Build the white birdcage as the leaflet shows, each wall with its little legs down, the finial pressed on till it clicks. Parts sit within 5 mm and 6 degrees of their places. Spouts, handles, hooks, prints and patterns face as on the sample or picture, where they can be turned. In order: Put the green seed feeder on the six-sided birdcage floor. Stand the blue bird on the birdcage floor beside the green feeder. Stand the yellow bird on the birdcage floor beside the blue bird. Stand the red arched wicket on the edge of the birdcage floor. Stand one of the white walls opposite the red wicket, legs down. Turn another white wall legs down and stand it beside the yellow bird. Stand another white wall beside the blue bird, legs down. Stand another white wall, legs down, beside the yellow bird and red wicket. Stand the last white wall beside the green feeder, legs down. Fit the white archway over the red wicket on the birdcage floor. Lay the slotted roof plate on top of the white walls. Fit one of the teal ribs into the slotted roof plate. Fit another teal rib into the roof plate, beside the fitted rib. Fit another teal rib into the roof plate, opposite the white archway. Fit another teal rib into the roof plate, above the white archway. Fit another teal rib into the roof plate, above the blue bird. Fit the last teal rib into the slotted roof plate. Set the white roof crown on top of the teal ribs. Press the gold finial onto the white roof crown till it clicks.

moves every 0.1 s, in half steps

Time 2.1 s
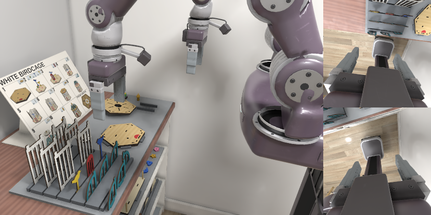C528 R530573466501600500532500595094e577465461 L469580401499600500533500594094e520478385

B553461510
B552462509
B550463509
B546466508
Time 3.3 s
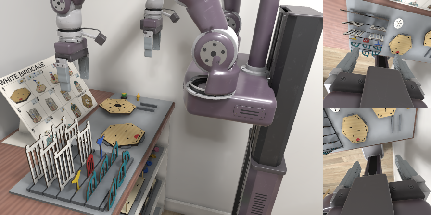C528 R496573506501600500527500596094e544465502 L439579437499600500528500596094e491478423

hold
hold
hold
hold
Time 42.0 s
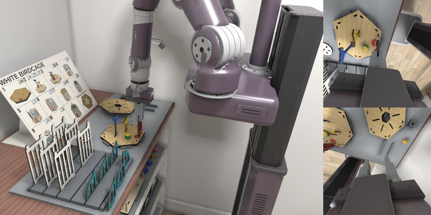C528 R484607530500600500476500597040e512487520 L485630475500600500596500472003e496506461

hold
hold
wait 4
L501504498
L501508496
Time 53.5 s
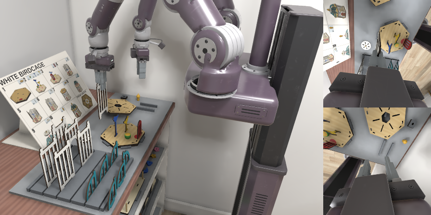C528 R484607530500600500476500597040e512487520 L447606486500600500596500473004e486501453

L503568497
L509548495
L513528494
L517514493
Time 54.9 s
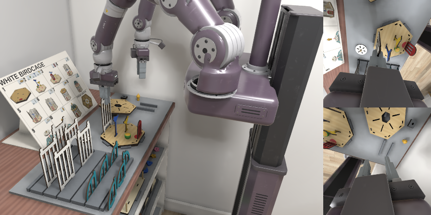C528 R484607530500600500476500597040e512487520 L451618485500600500596500473004e484508456

hold
hold
L501502498501502502500
L503506495
L505508495
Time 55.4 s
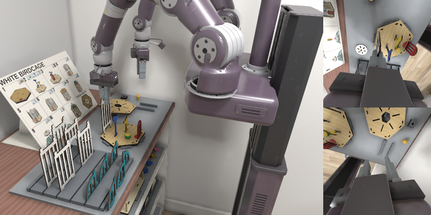C528 R484607530500600500476500597040e512487520 L450619484499600500596501472004e484508456

L503508497
L501506498
L501504498
L501504498
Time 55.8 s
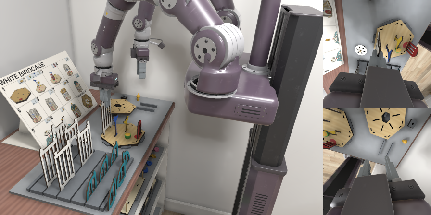C528 R484607530500600500476500597040e512487520 L451621484500600500596500472004e484509456

L502504499
hold
hold
L501500498
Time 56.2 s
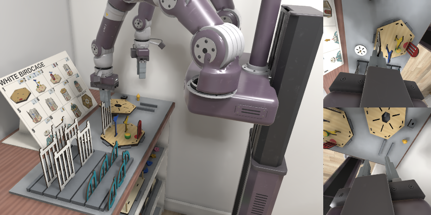C528 R484607530500600500476500597040e512487520 L451622484499600500596501472004e484510456

hold
L501502498501500502500
L502506499
L502510499500500500500
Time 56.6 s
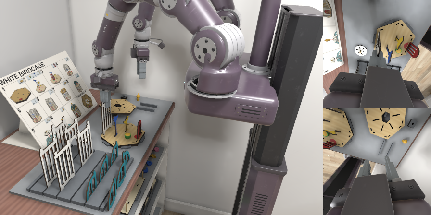C528 R484607530500600500476500597040e512487520 L451622484499600500596501472004e484510457

L501514498
L501516498
L501512498
L503510497
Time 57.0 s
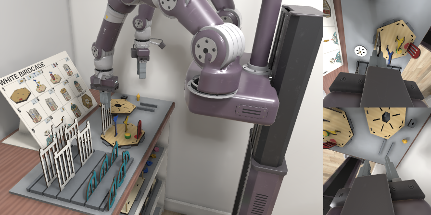C528 R484607530500600500476500597040e512487520 L451624484499600500596501472004e483512457

L503504497
L501500498
hold
hold
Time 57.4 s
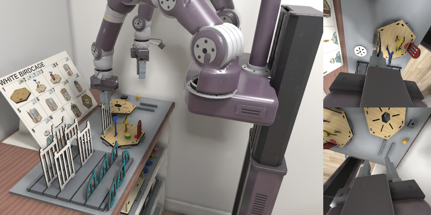C528 R484607530500600500476500597040e512487520 L451624484499600500596501472004e483512457

L503498497
hold
hold
hold
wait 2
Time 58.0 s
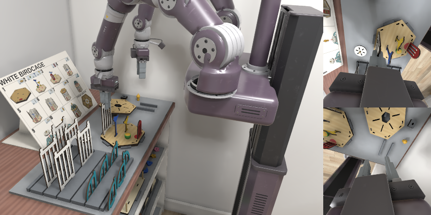C528 R484607530500600500476500597040e512487520 L451624484499600500596501472004e484511457

L503498497500500500517
hold
hold
hold
L500500500
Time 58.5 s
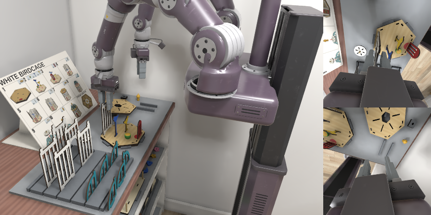C528 R484607530500600500476500597040e512487520 L451623484499600500596501472021e484511457

hold
hold
hold
L503486497
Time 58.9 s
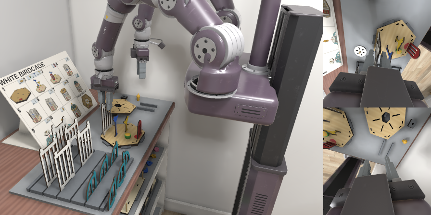C528 R484607530500600500476500597040e512487520 L451623484499600500596501472021e483512457

L501474498
L501454498
L499436496
L492428488
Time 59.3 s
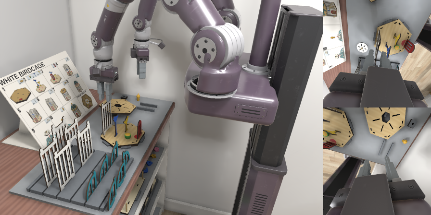C528 R484607530500600500476500597040e512487520 L450612484499600500596501472021e486504455

L482430474
L466448453499500498500
L451472435
L444494424499500498500
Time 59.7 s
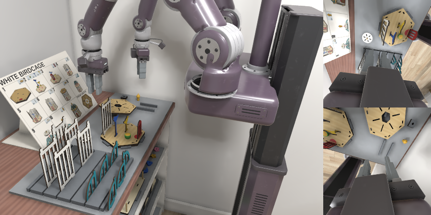C528 R484607530500600500476500597040e512487520 L442603473500600500596500472021e484497447

L441508421499500498500
L441514421499500498500
L443514422
L443516422500498500500
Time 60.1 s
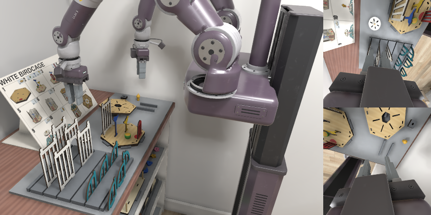C528 R484607530500600500476500597040e512487520 L429606455502600500596498472021e476501437

L444516424499500498500
L453524434
L463530450
L480530474
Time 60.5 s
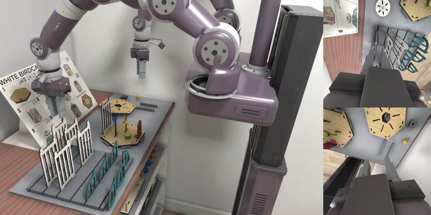C528 R484607530500600500476500597040e512487520 L419612443503600500596497472021e468509429

L496524493
L502512499
hold
hold
hold
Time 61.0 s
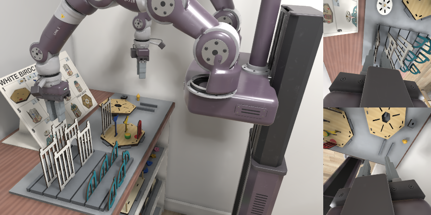C528 R484607530500600500476500597040e512486520 L419614442503600500596497472021e467511429

hold
hold
L502498501
hold
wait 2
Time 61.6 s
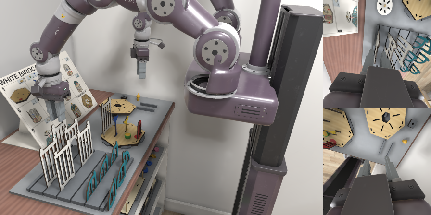C528 R484607530500600500476500597040e512487520 L419614443502600500596498472021e467511429

L501510498
L501522498498500501500
L503532497
L503536497
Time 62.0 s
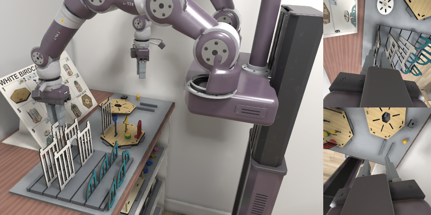C528 R484607530500600500476500597040e512487520 L419619442503600499596497472021e466515430

L501532498
L501524498
L503512497
L504502499
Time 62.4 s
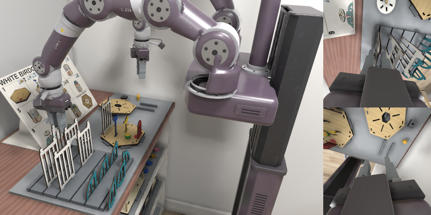C528 R484607530500600500476500597040e512486520 L419625442503600499596497472021e465519430

hold
L502498499499500502480
hold
L502498499500500500500
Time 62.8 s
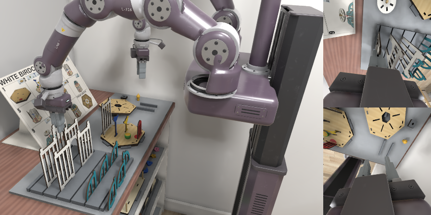C528 R484607530500600500476500597040e512487520 L419625442501600498596498472004e465518430

hold
hold
hold
L502486499
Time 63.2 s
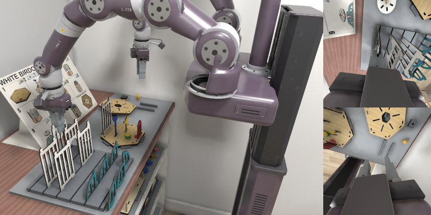C528 R484607530500600500476500597040e512487520 L419625442502600498596498472004e465519430

L502470499
L502446499501500502500
R502496499501500502500 L500426500501500504500
R497490497502498508500 L500412500501500504500
